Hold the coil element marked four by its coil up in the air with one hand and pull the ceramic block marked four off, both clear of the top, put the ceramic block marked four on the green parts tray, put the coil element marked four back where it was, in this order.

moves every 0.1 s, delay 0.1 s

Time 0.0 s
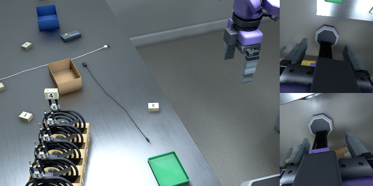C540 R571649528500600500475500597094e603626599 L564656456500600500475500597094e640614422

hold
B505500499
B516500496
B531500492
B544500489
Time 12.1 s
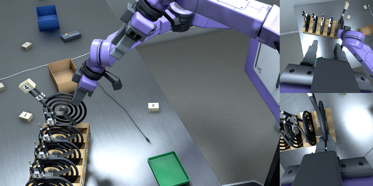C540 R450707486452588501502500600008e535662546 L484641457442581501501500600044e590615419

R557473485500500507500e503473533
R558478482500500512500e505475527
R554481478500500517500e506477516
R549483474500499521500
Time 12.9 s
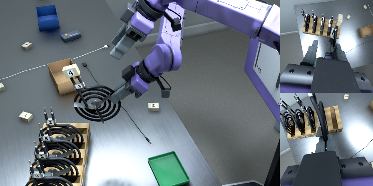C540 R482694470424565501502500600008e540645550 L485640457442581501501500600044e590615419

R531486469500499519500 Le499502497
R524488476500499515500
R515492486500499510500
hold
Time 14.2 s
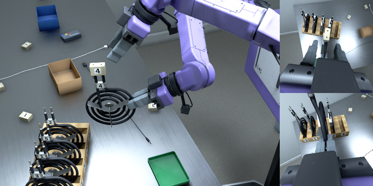C540 R491690460413549501501500600008e543641541 L480645457443582501501500600044e585618420

L478529500500500499500
L486521500
L493512500
hold
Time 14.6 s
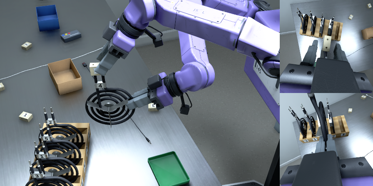C540 R491690460412548501501500600008e543641541 L474654457444583501501500600044e580621422

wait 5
L501499500
hold
hold
L501499501500500500460
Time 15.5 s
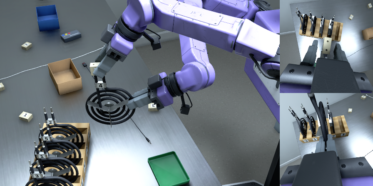C540 R491690460412548501501500600008e543641541 L473655457444583501501500600044e580622422

L501499501500500500460
L501499501500500500460
L501499500500500500482
hold
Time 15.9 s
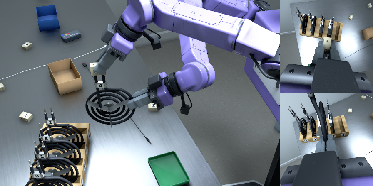C540 R491690460412548501501500600008e543641541 L473655457444583501501500600017e580622422

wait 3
L501495500
L501491500
L500487500
R501501500 L500485500
L499482500
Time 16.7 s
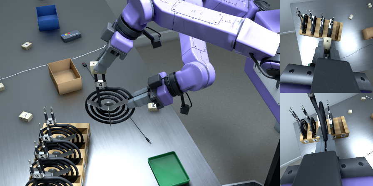C540 R491689460411546501501500600008e543641541 L473654457445583501501500600017e579622423

L499479500
L499474500
L500473500
L501482501
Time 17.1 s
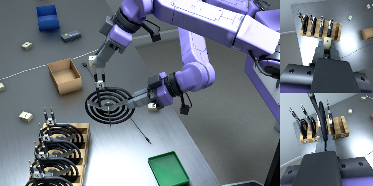C540 R491690460412548501501500600008e543641541 L473647457444583501501500600017e579622426

hold
L500497500
hold
hold
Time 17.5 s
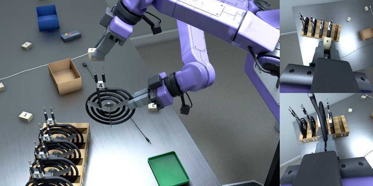C540 R491690460412548501501500600008e543641541 L473644457444583501501500600017e579622427

hold
R499506511 L511507496e510494484
R496514522 L523517493500500501500e522487471
R493524536 L532532490e531484461
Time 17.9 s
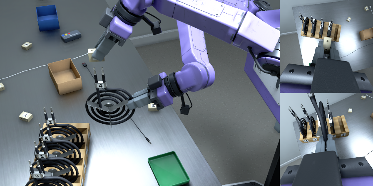C540 R491690461412548501501500600008e543641541 L473644457444583501501500600017e579622426

R490529544500501500500 L537545491e532487462
R480531546 L537555493500500500500e529491467
R467531543 L535560495e525494473
R454528535 L534563496e521496479
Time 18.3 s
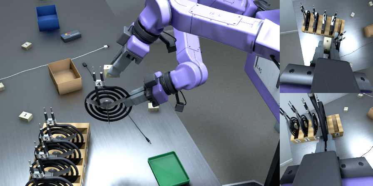C540 R487700475412548501501500600008e539645554 L485660453442582501501500600017e591617411

R446525528 L533564496500501500500e518497484
R441521520 L533564497e514497489
R439519514 L533563497e511496495
R439520511 L533563498500500500500e507495501
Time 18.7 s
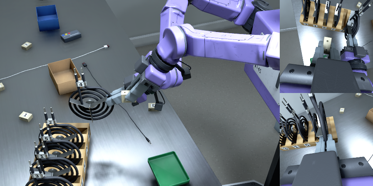C540 R469709484413549501502500600008e537652559 L496681452442581501502500600017e596615407

R442522508 L533563499e504494508
R454522505 L533563499500500500500e501493515
R469521502 L532563499e497493523
R485514500 L532563499500501501500e490495528
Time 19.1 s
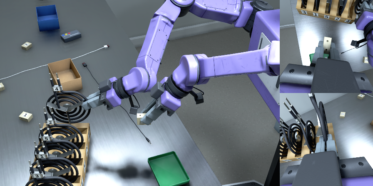C540 R451717487413549502502500600008e535660555 L506702451441581501501500600017e597613411

L532564499e481503521
L532564500e472516502
L530565501
L526565501
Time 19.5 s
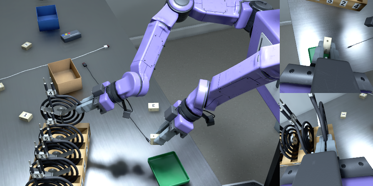C540 R448720488412548501502500600008e534662554 L515720451441581500502501600017e592614416

L521563501
L516555501
L511543501
L507526501500500501500
